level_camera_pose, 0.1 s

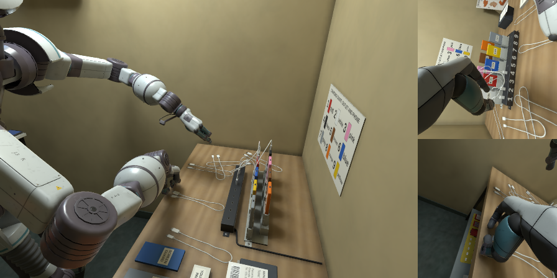R -166 706 905, 0 100 0, 41 1 91, 8, tips 24 38 133, 26 79 135, 8 54 93. L -1 515 1062, 61 76 21, -50 17 85, 10, tips 21 -36 153, 23 -80 155, 9 -55 93. Base. Camera 718, 1 44 90, 100 -2 0
R459677476500600500541501591008t500500500i500500500m500500500 L500629515561576521450517585010t500500500i500500500m500500500 B500500500

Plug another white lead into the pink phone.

R459679476500600499541501591008 Lt500501500i500499500
